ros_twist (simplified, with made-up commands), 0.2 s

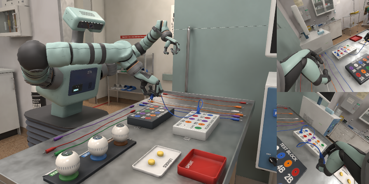R 575 -77 998, -3 24 -97, 99 14 0, 1, tips 16 30 90, 15 50 91, 5 38 52. L 483 300 1141, 0 -44 -90, -100 0 0, 12, tips 14 -22 90, 14 -56 92, 5 -37 62. Base. Camera 951 -789 1194, -51 83 -21, 85 52 0

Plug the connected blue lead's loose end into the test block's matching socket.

right_twist: {linear: {x: -0.062, y: 0.026, z: 0.051}, angular: {x: 0.72, y: 0.10, z: 0.03}}
right_gripper: {position: 0.000}
right_thumb: {thumb_x: 0.000, thumb_y: 0.000, thumb_z: 0.000}
right_index: {index_x: 0.000, index_y: 0.000, index_z: 0.000}
right_middle: {middle_x: 0.000, middle_y: 0.000, middle_z: 0.000}
left_twist: {linear: {x: 0.000, y: 0.000, z: 0.000}, angular: {x: 0.00, y: 0.00, z: 0.00}}
left_gripper: {position: 0.012}
left_thumb: {thumb_x: 0.000, thumb_y: 0.000, thumb_z: 0.000}
left_index: {index_x: 0.000, index_y: 0.000, index_z: 0.000}
left_middle: {middle_x: 0.000, middle_y: 0.000, middle_z: 0.000}
cmd_vel: {linear: {x: 0.000, y: 0.000}, angular: {z: 0.00}}
